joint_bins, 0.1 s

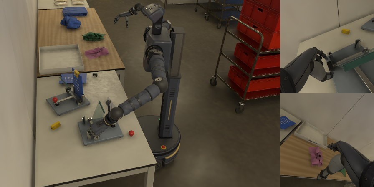R joints 104 124 -68 128 99 -70 7, 320 -480 1123, 26 0 -97, 97 0 26, 96, tips 15 -12 123, 21 106 124, 4 106 125, -13 107 122, -28 104 102. L joints 99 94 -117 65 129 -44 -22, 436 685 878, 9 -31 -95, -94 -33 1, 31, tips 16 -15 124, 15 -79 125, 7 -44 69, -10 -41 60, -22 -40 54. Torso joints 652. Base. Camera 272 1880 1986, -6 -82 -56, -100 3 5

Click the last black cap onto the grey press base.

128 128 128 128 128 128 128 255 128 128 128 128 128 128 128 128 128 128 128 128 128 128 128 130 129 136 128 120 120 133 79 128 128 128 128 128 128 128 128 128 128 128 129 128 128 129 128 128 128 128
